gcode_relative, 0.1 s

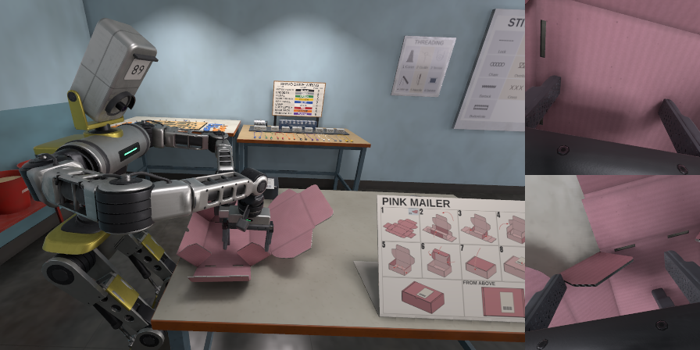R 495 -162 85, -7 3 -100, -100 -7 7, 110. L 417 -2 15, 1 0 -100, 7 -100 0, 110. Base. Camera 533 -716 541, 0 92 -39, 100 1 4

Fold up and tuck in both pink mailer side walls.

T1 G91 G1 X-7.5 Y-1.3 Z4.7 A-0.1 B1.6 C0.0 S110.0
T2 G91 G1 X0.0 Y0.0 Z0.0 A0.0 B0.0 C0.0 S110.0
